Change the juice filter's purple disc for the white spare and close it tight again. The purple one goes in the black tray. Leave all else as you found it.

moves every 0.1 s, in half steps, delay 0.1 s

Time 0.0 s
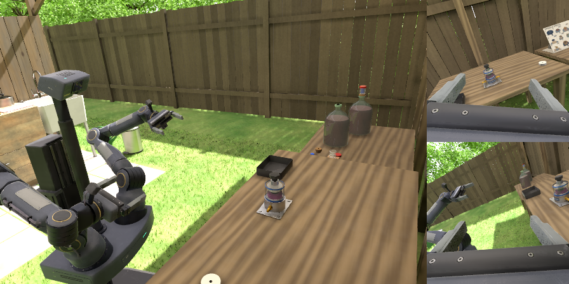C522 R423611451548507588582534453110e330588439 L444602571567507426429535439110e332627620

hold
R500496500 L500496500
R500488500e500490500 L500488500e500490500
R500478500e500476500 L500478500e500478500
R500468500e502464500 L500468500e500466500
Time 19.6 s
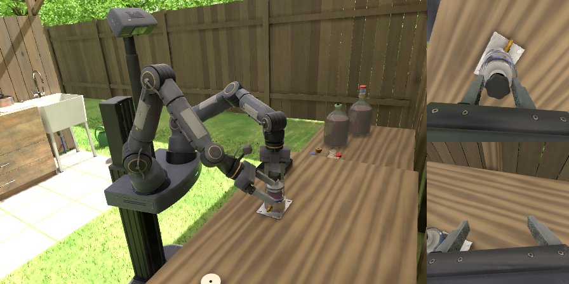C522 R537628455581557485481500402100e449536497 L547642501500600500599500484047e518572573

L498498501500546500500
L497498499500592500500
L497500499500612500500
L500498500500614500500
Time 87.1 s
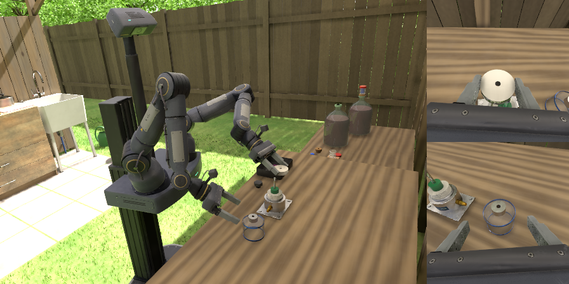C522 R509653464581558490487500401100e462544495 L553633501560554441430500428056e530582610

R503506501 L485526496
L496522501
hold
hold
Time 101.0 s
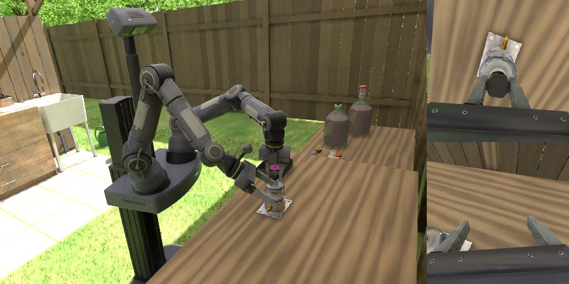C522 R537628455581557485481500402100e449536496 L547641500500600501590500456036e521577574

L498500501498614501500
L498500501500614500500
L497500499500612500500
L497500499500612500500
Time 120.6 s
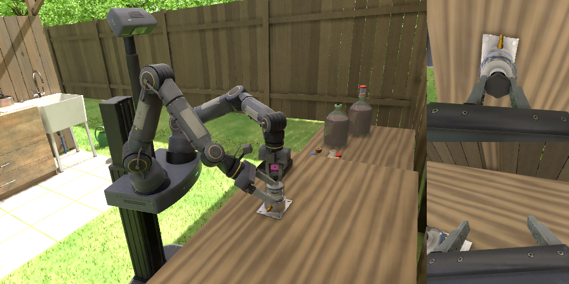C522 R537628455581557485481500402100e448536496 L547642500500600500585500448036e521577574

L497498502500610500500
L498498501500614500500
L498498501500614500500
L498498501500612500500
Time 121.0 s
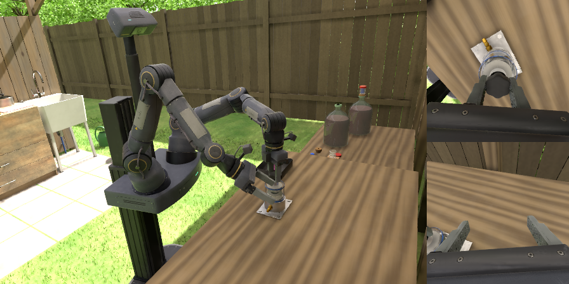C522 R537628455581557485481500402100e448536496 L547642500500600500527500404036e523580575

L498498501500614500500
L498498501500614500500
L498498501501614502500
L497498499501612502500
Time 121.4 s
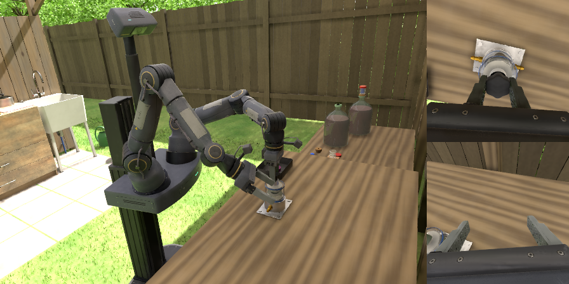C522 R537628455581557485481500402100e448536496 L547642501500600500446500416036e524582576

L497498499498614501500
L497498499498614501500
L497498499498616501500
L496498498498614501500
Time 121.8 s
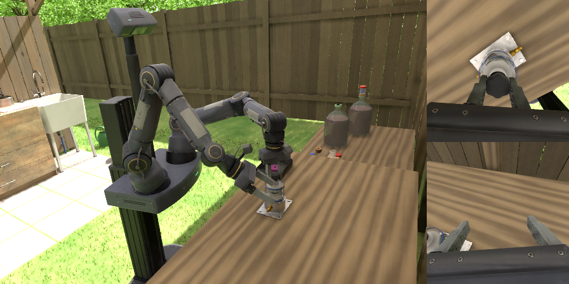C522 R537628455581557485481500402100e448536496 L547642501500600501404500472036e525585576

L496498498498612501500e506520498
L496498498499614503500
L494498499499614503500
L494498499499614503500
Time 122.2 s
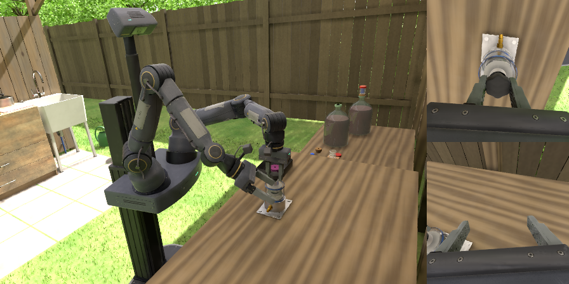C522 R537628455581557485481500402100e448536496 L547642501500600501415500553036e526588576

L494498499499614503500
L494498499501616502500
L496498501501612502500
L494498502501614502500
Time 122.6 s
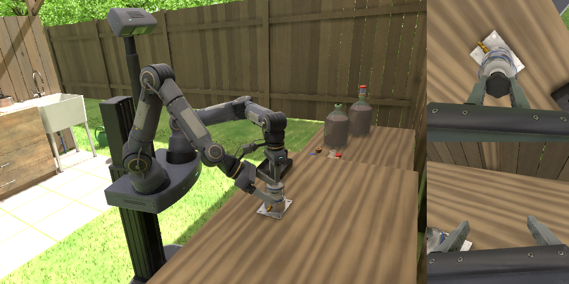C522 R537628455581557485481500402100e448536496 L547642501500600500493500600036e527589576

L494498502501614502500
L494498502500606500511
L494498502500570500500
hold
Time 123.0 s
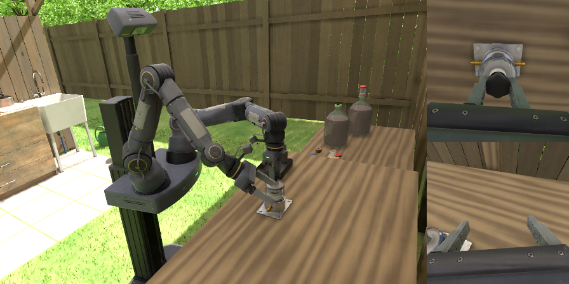C522 R537628455581557485481500402100e448536496 L547643500500600500568500574036e527590576

hold
hold
hold
hold
hold
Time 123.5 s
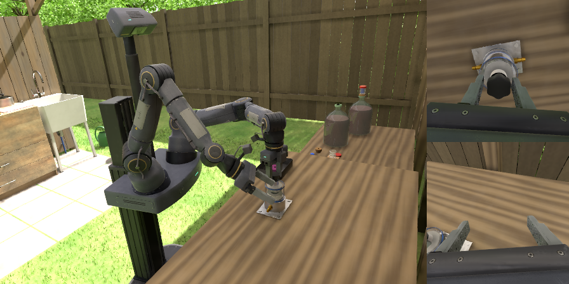C522 R537628455581557485481500402100e449536496 L547642500500600500575500566047e527591576

L498500501500454500500
L498498501500408500500
L499498503500388500500
L499498503500386500500
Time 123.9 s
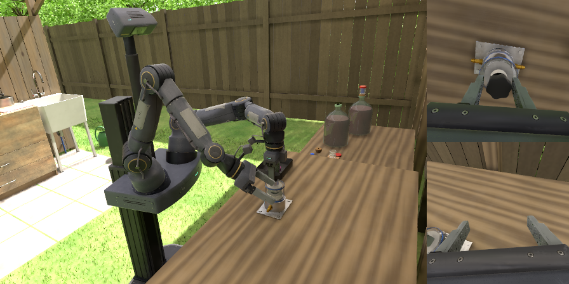C522 R537628455581557485481500402100e449536496 L547642500500600500541500591047e527590576

L499498503500388500500e499498498
L498498501502388499500
L499500503500388500500
L498498501500388500500
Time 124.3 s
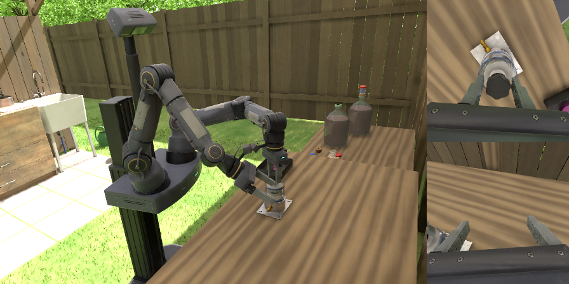C522 R537628455581557485481500402100e449536496 L547643500500600501460499592047e526589575

L499498503500386500500
L498498501500386500500
L497498502499386498500
L497498502502386499500
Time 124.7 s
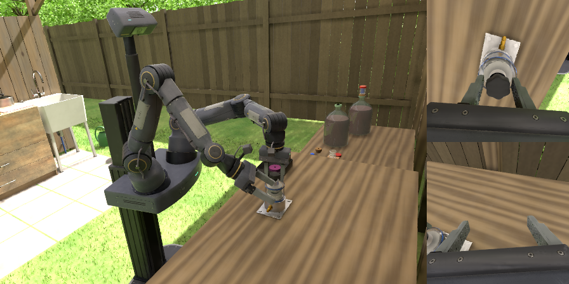C522 R537628455581557485481500402100e449536496 L547643500499600500409499541047e526587575

L498498501500386500500e498496497
L498498501500386500500
L499498503500388500500
L498498501502386499500
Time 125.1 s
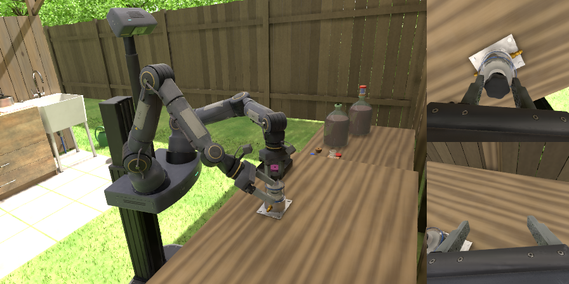C522 R537628455581557485481500402100e449536496 L547643500499600500413499450047e525585576

L498498501502388499500
L498498501499388498500
L498498504499388498500
L498498504500384500500
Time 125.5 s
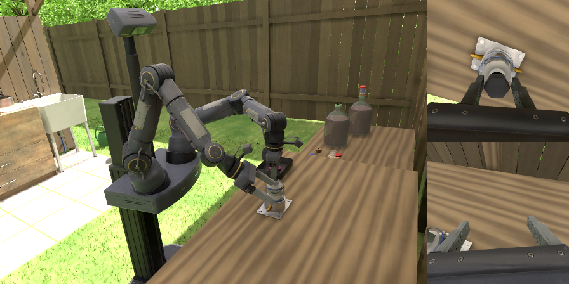C522 R537628455581557485481500402100e449536496 L547643500500600500478500402047e524582575

L498498501500386500500
L498498501502386499500e496496493
L498498501500386500500
L498500501500394500500
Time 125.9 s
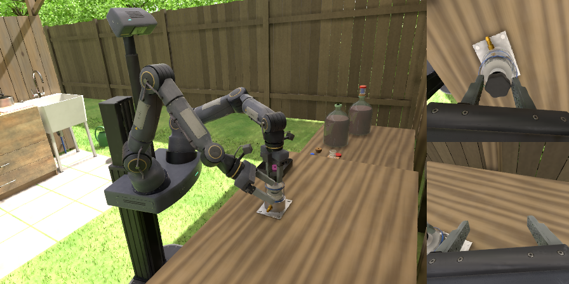C522 R537628455581557485481500402100e449536496 L547642500500600500558500419047e523579575

L499498503500434500500
L497498502500474500500
hold
L499500503500502500481
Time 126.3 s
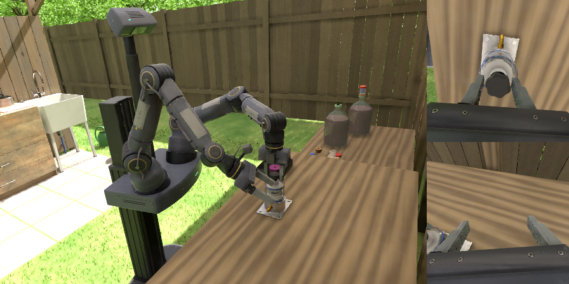C522 R537628455581557485481500402100e449536496 L547642500500600500586500449047e522578575

hold
L498498501500500500500
L498498501
hold
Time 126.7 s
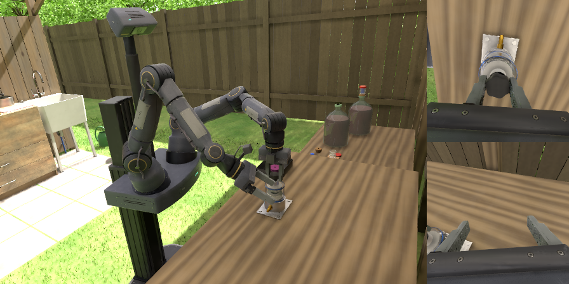C522 R537628455581557485481500402100e449536496 L547643500500600500586500448037e522578575

hold
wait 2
L497498502500546500500
L497498502500590500500
L497498502500610500500
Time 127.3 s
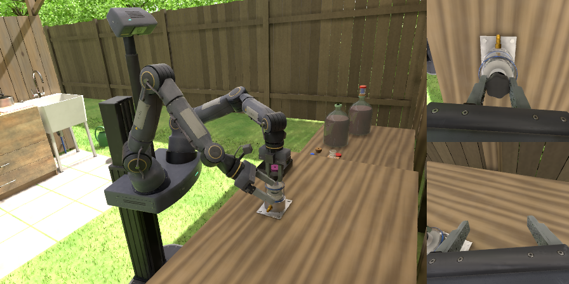C522 R537628455581557485481500402100e449536496 L547643500500600500572500430036e522579575

L498498501500608500500
L498498501498608501500
L498498501498608501500
L498498501500608500500
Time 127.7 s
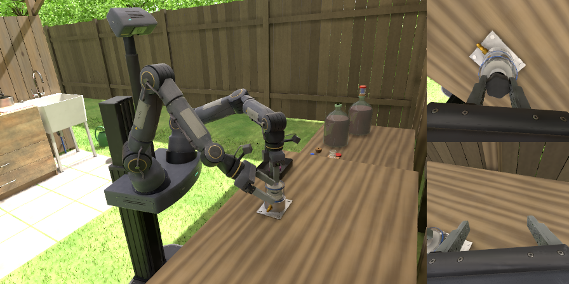C522 R537628455581557485481500402100e449536496 L547643500500600500500500400036e524581575

L498498501500610500500
L497498499498612501500
L497498499498610501500
L497498499498610501500
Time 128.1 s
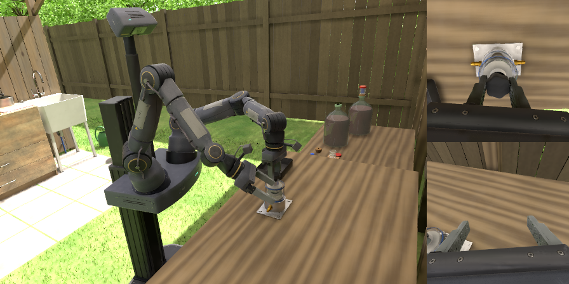C522 R537628455581557485481500402100e449536496 L547643501500600501427500431036e525583576

L497498499498608501500
L497498499498610501500
L497498499499610503500
L497498499499610503500
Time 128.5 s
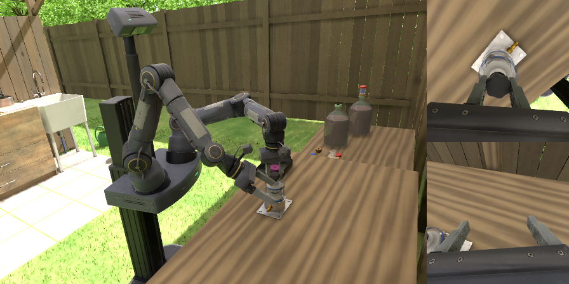C522 R537628455581557485481500402100e449536496 L547643501500600501400500495036e525585576

L497498499499608503500
L494498499499610503500
L494498499499610503500
L496498501499612503500
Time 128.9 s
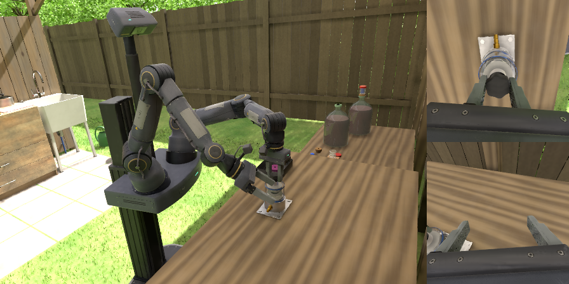C522 R537628455581557485481500402100e449536496 L547643501501600500434500576036e526587576

L496498501501610502500
L496498501501612502500
L496498501501606502500
L496498501501596502500e501516494
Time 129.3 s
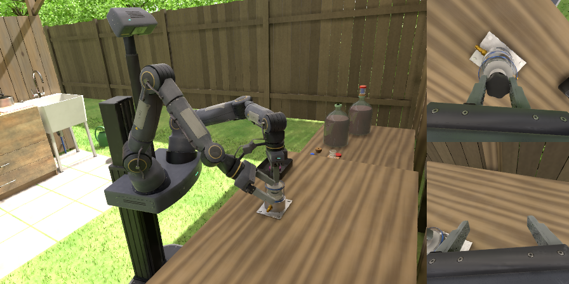C522 R537628455581557485481500402100e449536496 L547643500500600500510500600036e527589576

L496498501500576500500
L496498501500554500500
L496498501500540500500
L496498501500534500500
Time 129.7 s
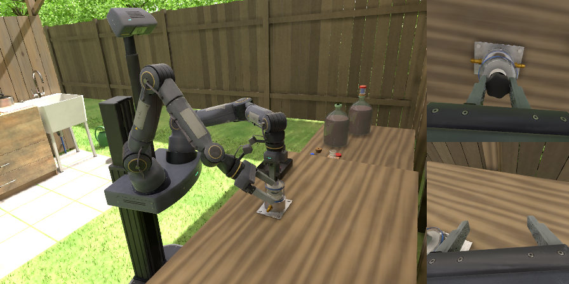C522 R537628455581557485481500402100e448536496 L547643500500600500556500583036e527591576

L496498501500532500500
L496498501500522500500
hold
hold
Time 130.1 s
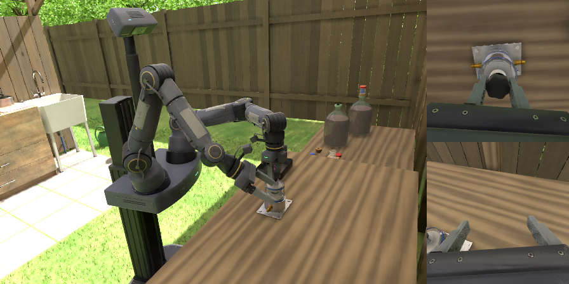C522 R537628455581557485481500402100e449536496 L547643501500600501569500572036e527591576

L497498499500502500524
hold
hold
hold
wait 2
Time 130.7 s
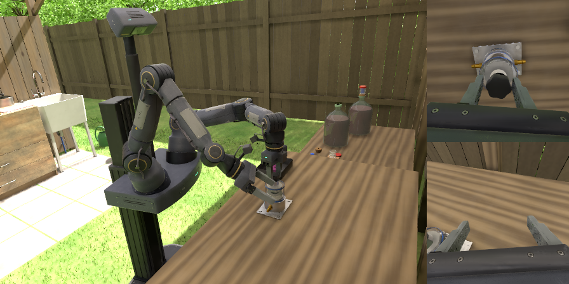C522 R537628455581557485481500402100e449536496 L547643500500600500569500572049e527591576

L499496503
L499480503
L498458504
L499436510
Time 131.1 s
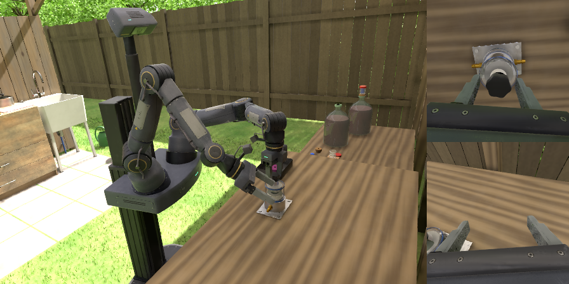C522 R537628455581557485481500402100e449536496 L547641500500600501570500572060e527590575

L503428522
L506434549
L510452573
L512466583
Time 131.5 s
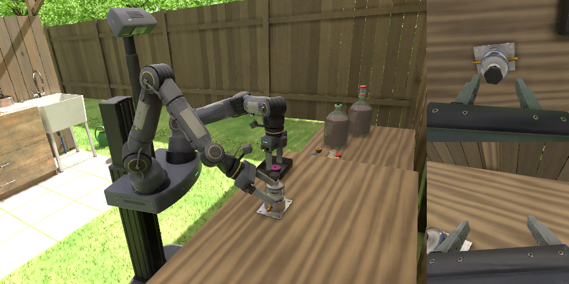C522 R537628455581557485481500402100e449536496 L547628505500600500570500572060e526583579

L510476575
L507484560
L503488541
L502494521
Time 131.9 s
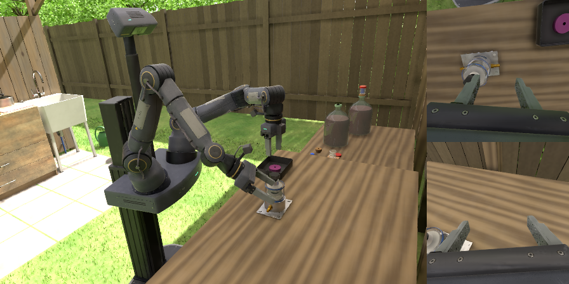C522 R537628455581557485482500402100e449536496 L550622521500600500570500572060e528579594

hold
L498500501
hold
hold
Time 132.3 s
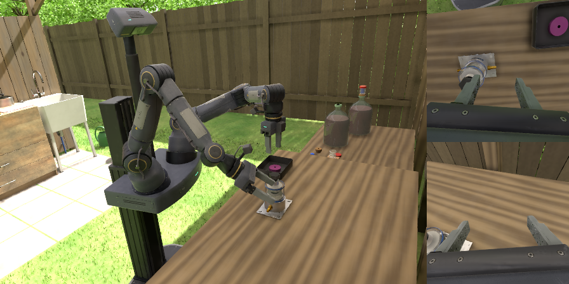C522 R537628455581557485481500402100e449536496 L550622523500600500570500572060e528579596

hold
hold
hold
hold
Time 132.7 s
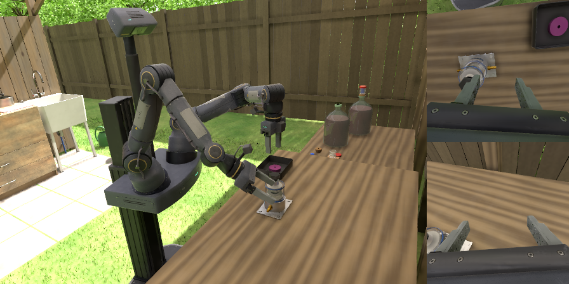C522 R537628455581557485481500402100e449536496 L550622523500600501570500572060e528579596

hold
hold
hold
hold
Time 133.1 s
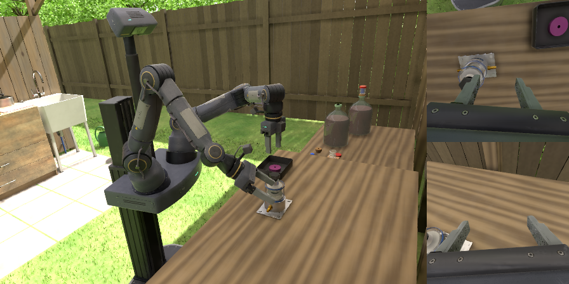C522 R537628455581557485481500402100e449536496 L550622523500600501570500572060e528579596

done
